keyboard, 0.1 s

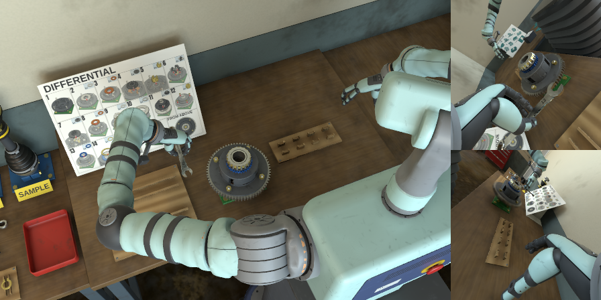R 382 1026 787, -1 100 0, -99 -1 15, 81, tips 13 -8 104, 18 86 105, 4 86 105. L -141 1048 635, 2 100 4, -95 3 -32, 10, tips 12 -28 104, 18 -50 105, 3 -50 105. Base. Camera 1180, -1 85 52, 100 1 0

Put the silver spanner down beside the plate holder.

R> x1 L> a9 f8 s15 x10
